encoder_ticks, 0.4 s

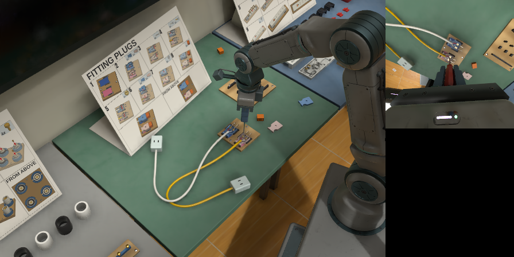R joints 10 14 -9 120 4 46 -37, 449 -122 882, 0 1 -100, 28 -96 0, 20. Torso joints 412. Base. Camera 147 788 1932, 30 -57 -76, -90 -44 -2
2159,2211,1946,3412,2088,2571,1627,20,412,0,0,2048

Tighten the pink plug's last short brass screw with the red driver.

2239,2199,2039,3437,2055,2559,1099,15,412,0,0,2048
